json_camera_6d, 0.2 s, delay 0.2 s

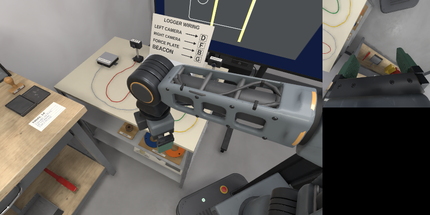R -11 63 459, 3 60 80, 39 73 -56, 94. Base. Camera 706, -3 -60 -80
{"arm": {"position": [-0.011, 0.063, 0.459], "rotation": [0.921, -0.326, 0.215, 0.390, 0.731, -0.561], "gripper": 0.094}, "base": [0.000, 0.000, 0.000]}

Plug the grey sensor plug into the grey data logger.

{"arm": {"position": [-0.012, 0.063, 0.460], "rotation": [0.921, -0.326, 0.215, 0.390, 0.730, -0.561], "gripper": 0.094}, "base": [0.106, -0.009, -0.175]}
